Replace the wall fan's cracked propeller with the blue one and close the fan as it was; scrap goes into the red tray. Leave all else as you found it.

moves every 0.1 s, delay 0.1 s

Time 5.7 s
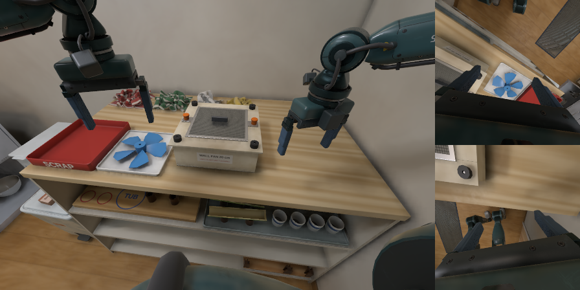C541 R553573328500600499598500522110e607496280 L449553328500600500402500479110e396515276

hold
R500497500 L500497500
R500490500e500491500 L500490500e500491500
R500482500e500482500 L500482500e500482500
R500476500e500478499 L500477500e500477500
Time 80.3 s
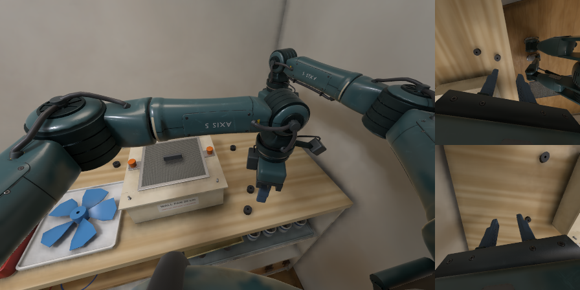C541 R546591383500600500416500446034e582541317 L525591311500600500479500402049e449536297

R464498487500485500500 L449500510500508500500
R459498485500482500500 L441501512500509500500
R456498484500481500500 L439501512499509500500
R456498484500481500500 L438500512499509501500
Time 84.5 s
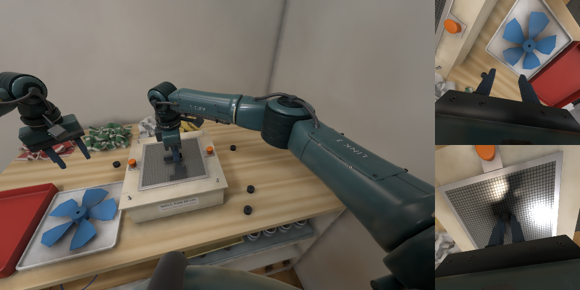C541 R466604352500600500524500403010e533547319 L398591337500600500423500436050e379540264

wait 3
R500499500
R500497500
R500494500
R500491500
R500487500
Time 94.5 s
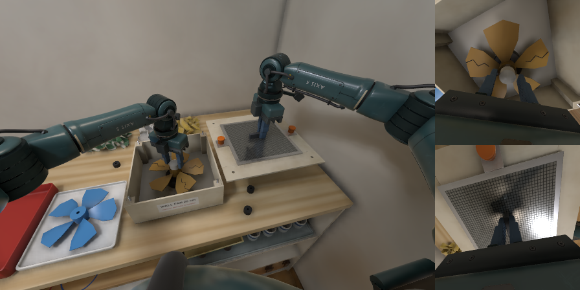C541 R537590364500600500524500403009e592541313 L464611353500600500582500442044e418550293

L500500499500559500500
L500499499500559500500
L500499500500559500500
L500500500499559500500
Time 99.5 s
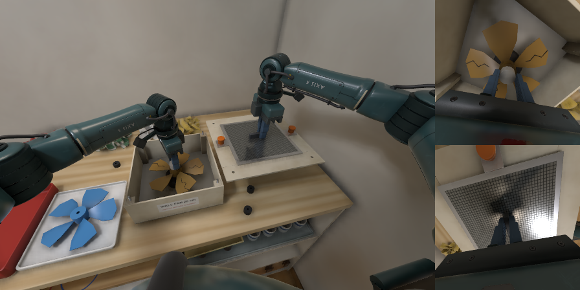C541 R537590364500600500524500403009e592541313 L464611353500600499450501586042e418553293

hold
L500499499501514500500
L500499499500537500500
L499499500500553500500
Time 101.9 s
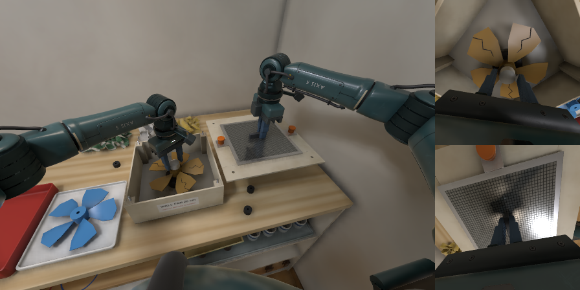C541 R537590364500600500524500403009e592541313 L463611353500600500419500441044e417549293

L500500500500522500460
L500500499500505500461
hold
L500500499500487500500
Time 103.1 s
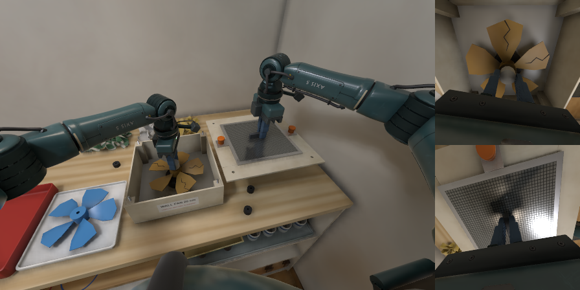C541 R537590364500600500524500403009e592541313 L464611352500600500522500403033e418550293

L500499500501440500500
L500499500501440500500
L500499500501441500500
L500499500501441500500
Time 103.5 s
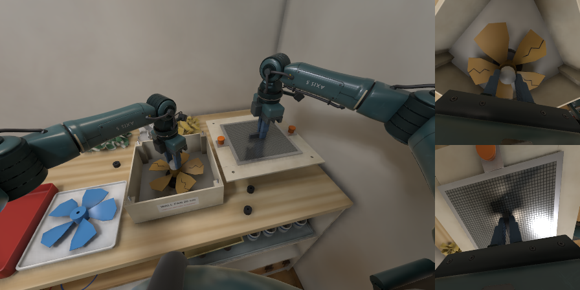C541 R537590364500600500524500403009e592541313 L464611352500600500590499457033e418550293

L500499500501441500500
L500499500501440500500
L500499500500440500500
L500499500500441500500
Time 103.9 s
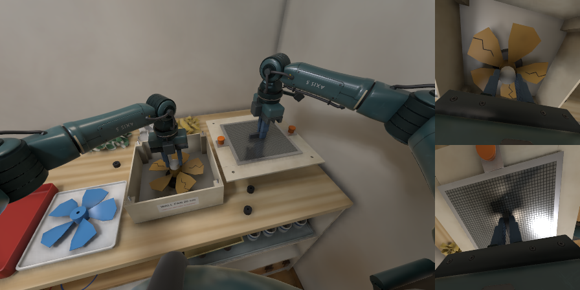C541 R537590364500600500524500403009e592541313 L464611352500600500590500543033e418551293

L500499500500441500500
L499499500500441500500
L499499500501440500500
L499499500501440500500
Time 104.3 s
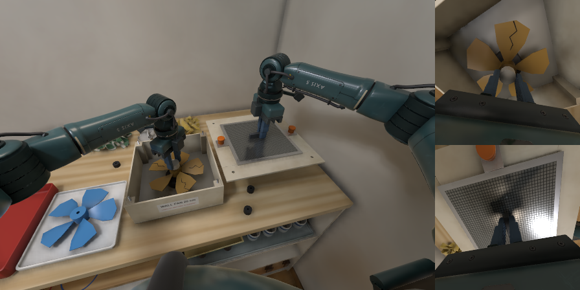C541 R537590364500600500524500403009e592541313 L464611352501600500523500597033e418552292

L499499500500441500500
L499499500500454500500
L499499500500478501500
L499499499500494501500
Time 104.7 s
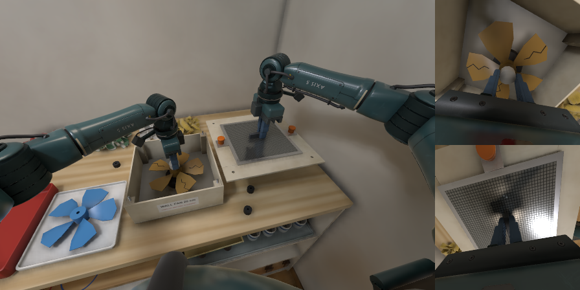C541 R537590364500600500524500403009e592541313 L464611353501600500451501587033e418553292

hold
hold
L499499500500500500511
hold
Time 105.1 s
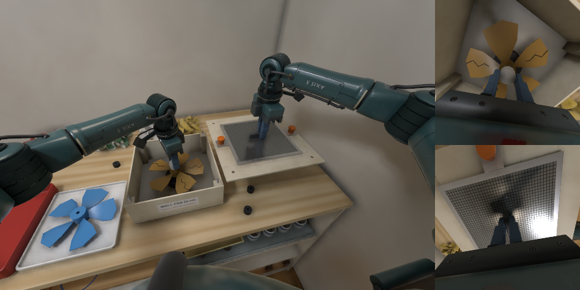C541 R537590364500600500524500403009e591541313 L464611352500600499449501586033e418553292

hold
L501500499
L501500499501504500500
L500500499500523500500
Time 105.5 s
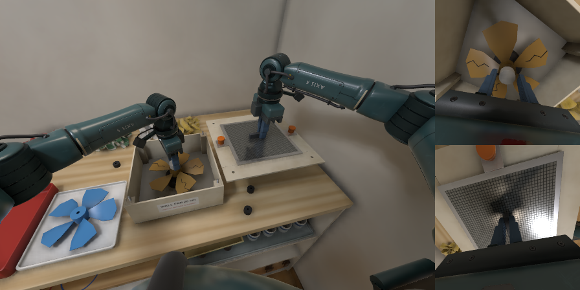C541 R537590364500600500524500403009e592541313 L464611352500600500451500587044e418553292

L499500500500545500500
L500500500500556500500
L500500499500559501500
L500500499500559501500
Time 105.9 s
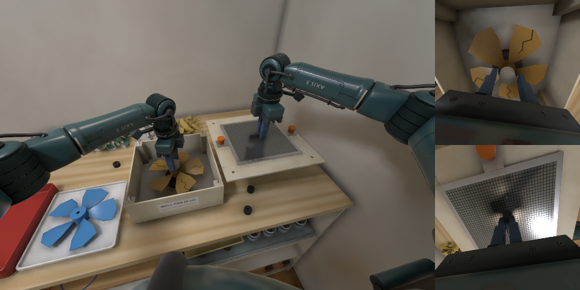C541 R537590364500600500524500403009e592541313 L463611352500600500526500597044e417552292

L501500500499559500500
L500500500499559500500
L500500500500559500500
L500500500500559500500
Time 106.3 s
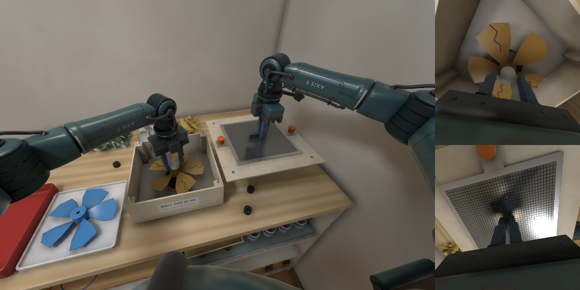C541 R537590364500600500524500403009e592541313 L464611352500600500591500541044e418551293

L500499500500559500500
L500499500500559500500
L500500500500559500500
L500500500499559500500
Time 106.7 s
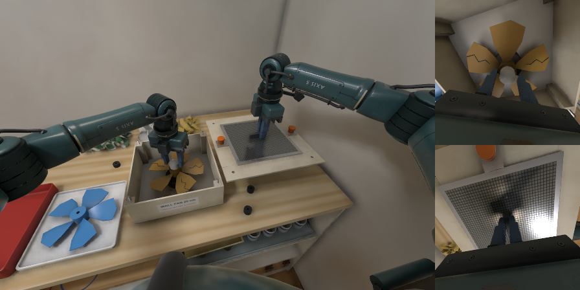C541 R537590364500600500524500403009e592541313 L464611353500600500589500455044e418550293

L500500499499559500500
L500500499500559500500
L499500500500560500500
L500500500500559500500
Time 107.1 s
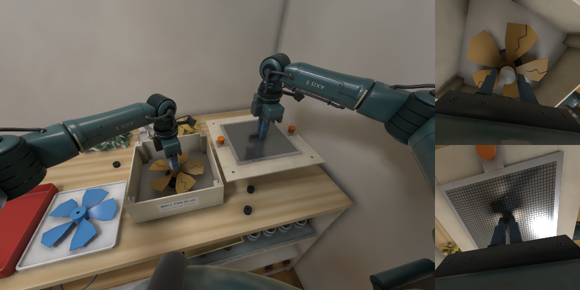C541 R537590364500600500524500403009e592541313 L463611352500600500520500402044e418550293

L500500500500556500460
L500499500500537500460
L500499500500514500460
hold
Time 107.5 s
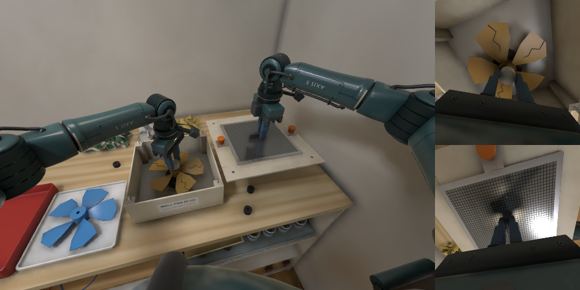C541 R537590364500600500524500403009e592541313 L464611352500600500466500406033e417549293

L500500499500497500500
L500499499500478500500
L500499499500455500500
L500499500500443500500
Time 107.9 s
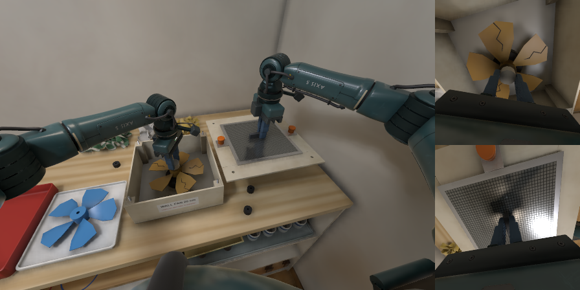C541 R537590364500600500524500403009e592541313 L464611352500600500499500400033e417549293

L500499500500441500500
L500498500500441500500
L500498500501441500500
L500498500501441500500
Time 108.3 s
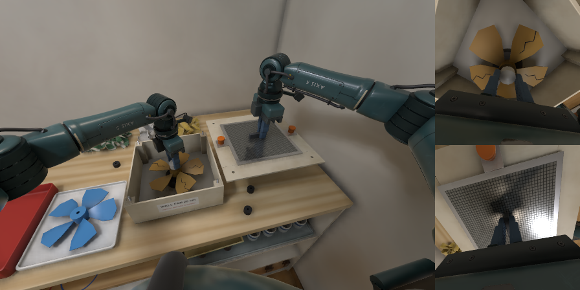C541 R537590364500600500524500403009e592541313 L464611352500600500577500436033e418550293

L500498500501440500500
L500498500501440500500
L500497500501441500500
L500497500501441500500
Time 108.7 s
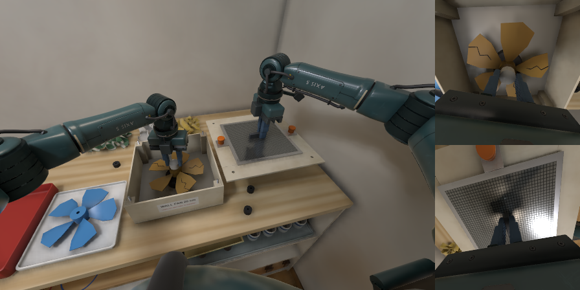C541 R537590364500600500524500403009e592541313 L464611352500600500598500520033e418551293

L500497500501441500500
L500497500500441500500
L500497500500441500500
L500496500501441500500
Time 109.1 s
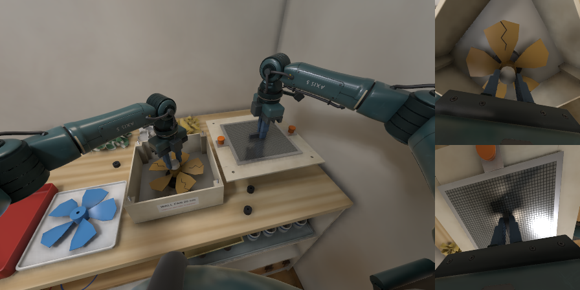C541 R537590364500600500524500403009e592541313 L464611352500600500546500589033e418552293

L500496500501440500500
L500496500501440500500
L500496499501444500500
L499500499500464500500
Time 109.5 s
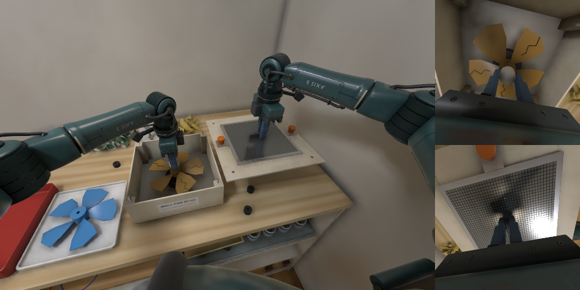C541 R537590364500600500524500403009e592541313 L464609353500600501461499592033e417552293

L499502499499486500500
hold
hold
L500498500
L500495500
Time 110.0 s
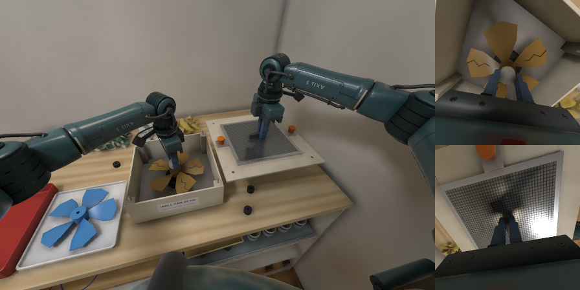C541 R537590364500600500524500403009e592541313 L464610352500600500450500587033e418552293

L500490500
L500485499
L500479499
L500475500
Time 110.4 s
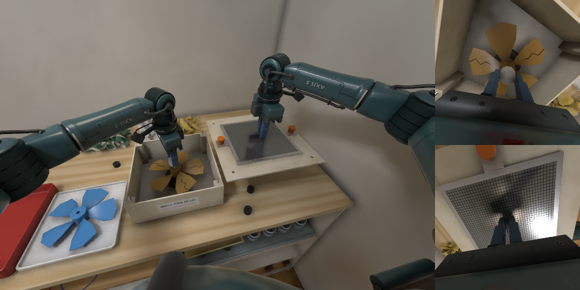C541 R537590364500600500524500403009e592541313 L464604352500600500450500587033e417549293

L500479500
L500486500
L500493500
hold
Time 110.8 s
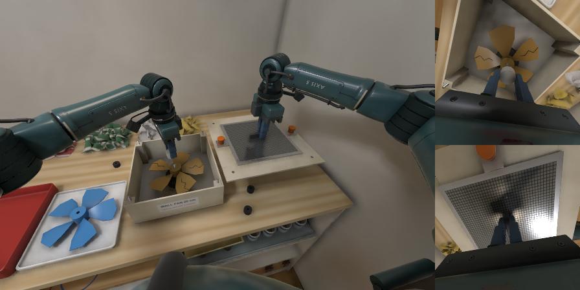C541 R537590364500600500524500403009e592541313 L464597352500600500450500587033e417546293

hold
hold
L494497500500506500500
L485494500500515500500
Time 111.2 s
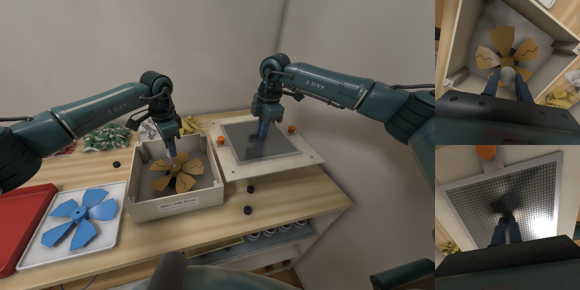C541 R537590364500600500524500403009e591541313 L463596353500600500453500588033e417546293

L469493500500528500500
L453495500500538500500
L442498501500544500500
L437499501499546500500
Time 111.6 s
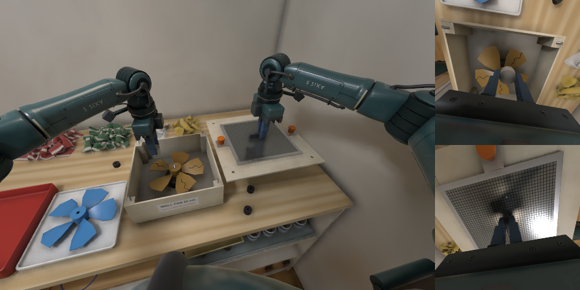C541 R537590364500600500524500403009e592541313 L444594353500600500504500600033e406544288

L435500501499547500500
L434500501500548500500
L436501502500548501500
L440505501500548501500
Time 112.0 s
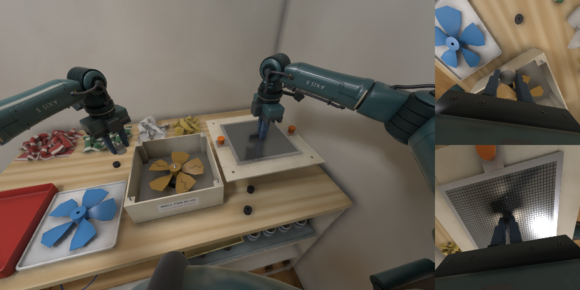C541 R537590364500600500524500403009e592541313 L416594354500600500568500573033e396544282

L454518501500549500500
L470533500500548500500
L486547500500544501500
L496555500500539500500
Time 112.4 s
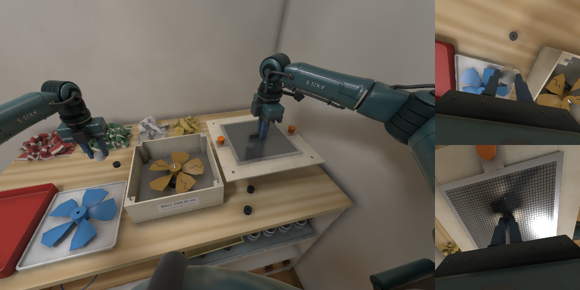C541 R537590364500600500524500403009e592541313 L401607354500600500599500512033e394549280

L500555500500527500500
L500549500501515500500
L501535500
L500522499500502500500
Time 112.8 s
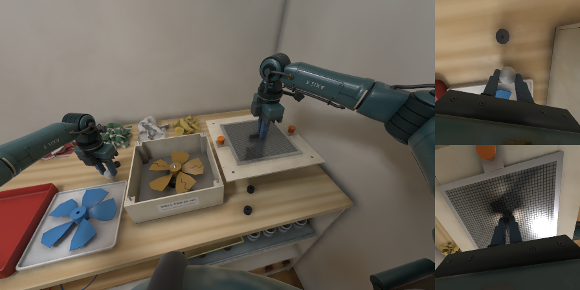C541 R537590364500600500524500403009e592541313 L401628354500600500599500485033e397558280

L500511500
L500505500
hold
R500499500
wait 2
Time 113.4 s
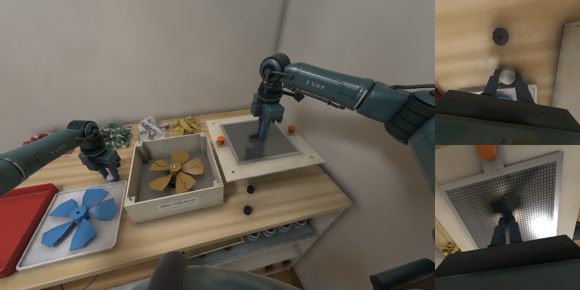C541 R537590364500600500524500403009e592541313 L401631355500600500599500484033e399560281

L500503500500500500514
hold
hold
hold
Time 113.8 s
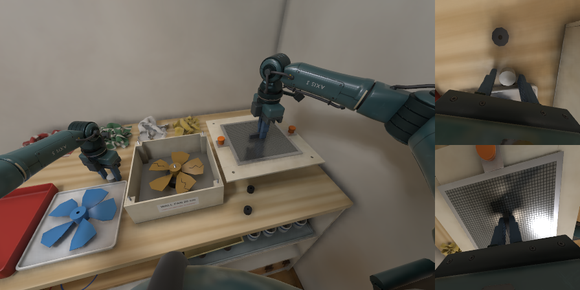C541 R537590364500600500524500403009e592541313 L401632354500600500599500484047e399560281

L500497499
L500490499
L500481500
L500466500
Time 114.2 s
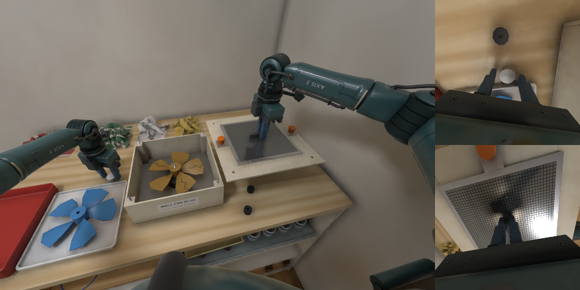C541 R537590364500600500524500403009e592541313 L401628354500600500599500484047e397558280

L501453500500502500500
L500447500500504500500
L502448500500505500507
L511456500500506500500
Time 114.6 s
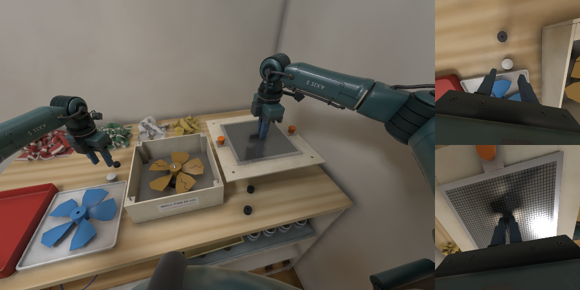C541 R537590364500600500524500403009e592541313 L401606354500600500598500479052e393548279

L524467499500508500500
L540481499499508500500
L554491499499508500500
L561498498500508500500
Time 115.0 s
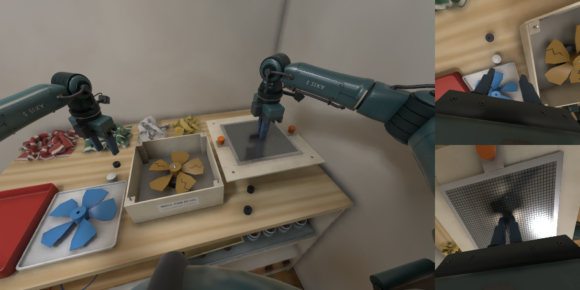C541 R537590364500600500524500403009e592541313 L418596354500600500595500467054e396544282

L563500498500508499500
L564501498500508499500
L563501498500507500500
L559503498500507500500
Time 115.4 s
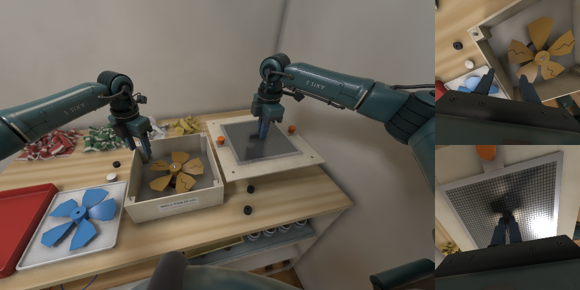C541 R537590364500600500524500403009e592541313 L445596353500600500590500457054e406545288

L554507499500508500500
L539513499500507499500
L523517499500504499500
L509514500500502500500
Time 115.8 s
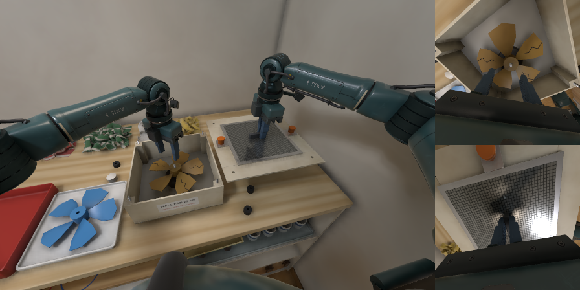C541 R537590364500600500524500403009e592541313 L463602352500600500586500448054e417547293

L503509500
hold
hold
hold
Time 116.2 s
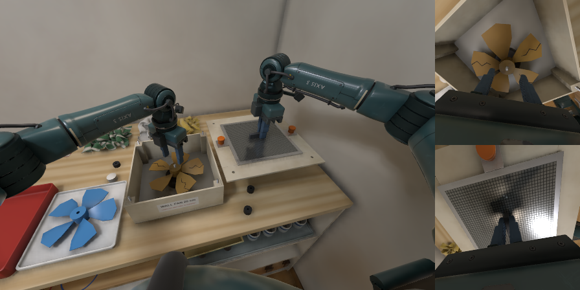C541 R537590364500600500524500403009e592541313 L464604352500600500585500448054e418548293

hold
hold
L499499500
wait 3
L500505499
L500511499
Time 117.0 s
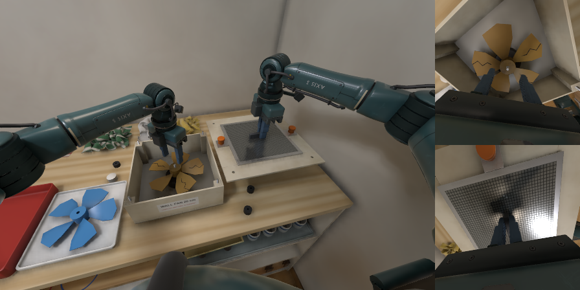C541 R537590364500600500524500403009e592541313 L464604352500600500585500448054e417549293

L499517500
L500521500
L500521499
L500517500
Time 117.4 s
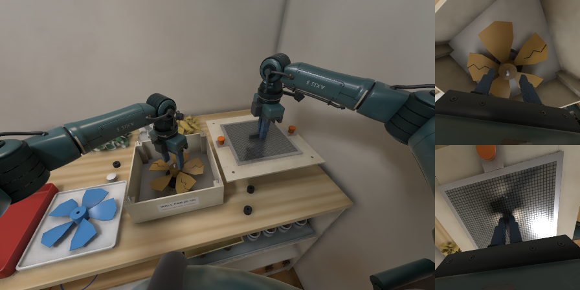C541 R537590364500600500524500403009e592541313 L463613352500600499585500448054e418553292

L500512500
L500507500
L500503500
hold
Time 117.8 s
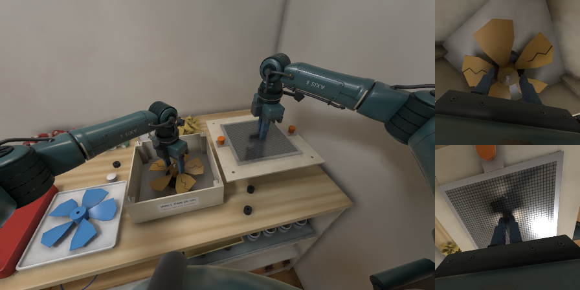C541 R537590364500600500524500403009e592541313 L463617352500600500585500448054e418555292

L500500499501501499460
L500500499501501499460
L500500500500500500460
L500499500500500500460
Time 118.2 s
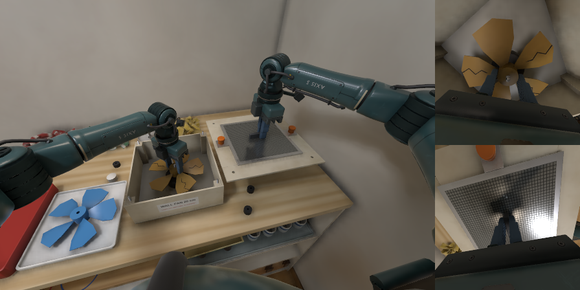C541 R537590364500600500524500403009e592541313 L463617352500600500585500447040e418555292

L500499500500500500490
L500499500500500500490
L500500500500500500490
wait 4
L500498500
L500495500
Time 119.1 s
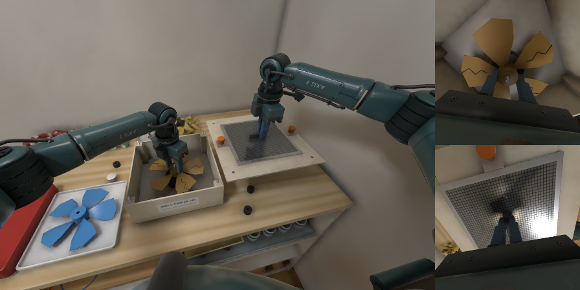C541 R537590364500600500524500403009e592541313 L463617352501600500585500447040e418555292

L500490500
L500484500
L500479500
L500475500
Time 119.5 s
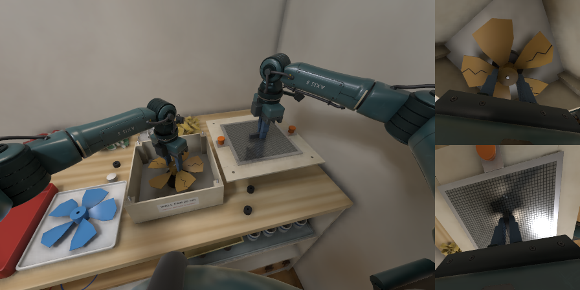C541 R537590364500600500524500403009e592541313 L463612352501600500585500447040e417552292

L500470500
L499465499500499500500
L492464496500498500500
L482468492500496500500
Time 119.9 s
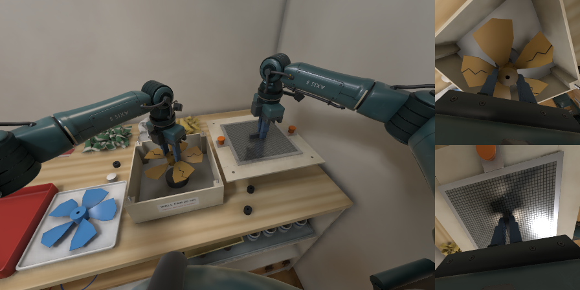C541 R537590364500600500524500403009e592541313 L463598352501600500585500448040e415545292

L466479487500492500500
L452490482499489500500
L444497478499488500500e455496473
L442499476500487500500
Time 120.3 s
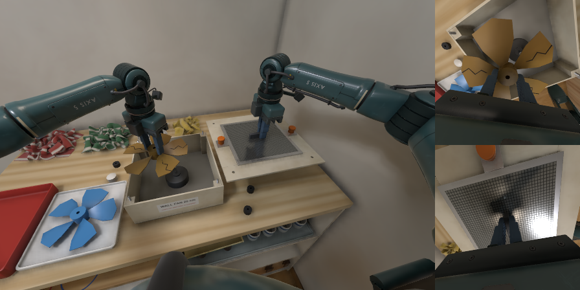C541 R537590364500600500524500403009e592541313 L446590346501600500591500459040e398542284

L441500476500487500500
L441500477499487500500
L441500477499487500500
L442501477500487500500
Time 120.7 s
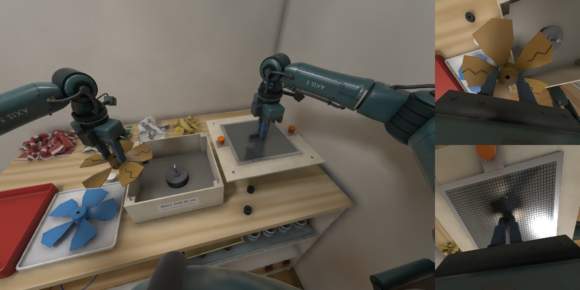C541 R537590364500600500524500403009e592541313 L420590336500600500598500478040e382542268

L442503477500487500500
L442506477499487500500
L442510477499487501500
L442513477500487501500
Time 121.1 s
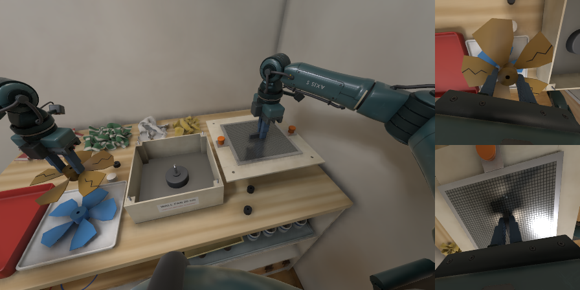C541 R537590364500600500524500403009e592541313 L394592326501600500600499498040e372543252

L442515477500487500500
L442514478500487500500
L443514478500487501500
L443514477500487501500
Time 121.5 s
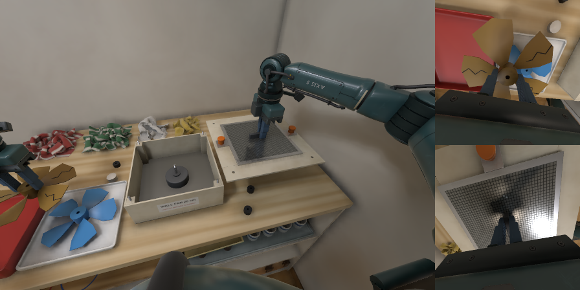C541 R537590364500600500524500403009e592541313 L369599317501600500598499518040e368545240

L443515477500487500500
L444514478500487500500
L449515480500488501500
L456515483500490501500
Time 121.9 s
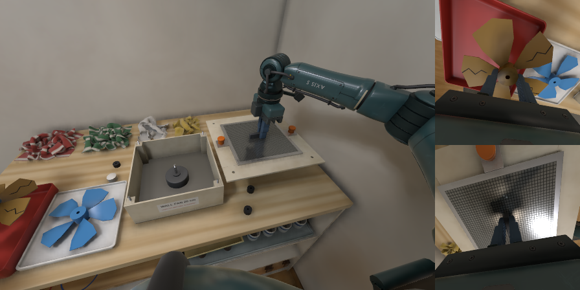C541 R537590364500600500524500403009e592541313 L344605307501600500593499537040e367547235

L471512489500493501500e501500501
L486508494
L495504498500499500500
hold
